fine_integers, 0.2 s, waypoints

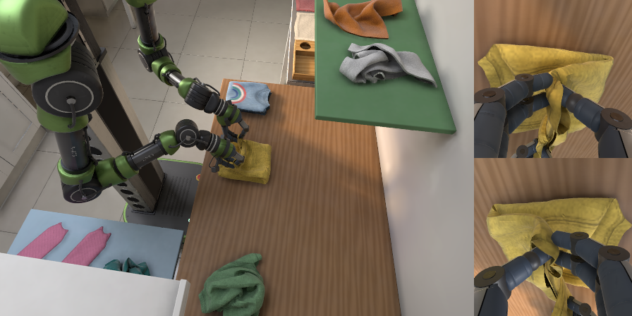R 398 -88 877, 35 12 -93, -93 11 -34, 0, tips 0 -7 143, 12 7 145, -12 7 145. L 398 28 877, 35 -12 -93, 94 10 34, 0, tips 0 7 143, 12 -9 145, -12 -9 145. Base. Camera 479 -593 1766, -7 51 -86, 99 14 0
39831,-8815,87669,-18834,20539,-2171,0,0,-697,14266,1151,692,14496,-1152,659,14502,39845,2837,87657,18866,20506,2118,0,0,704,14277,1151,-877,14478,-1152,-857,14506,0,0,0

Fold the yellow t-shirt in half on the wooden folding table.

38279,-8850,85943,-18797,20361,-2287,0,0,-251,14072,1152,293,14291,-1152,239,14334,38293,2792,85933,18744,20373,2215,0,0,204,14047,1152,-491,14335,-1152,-426,14349,12,-7,-1
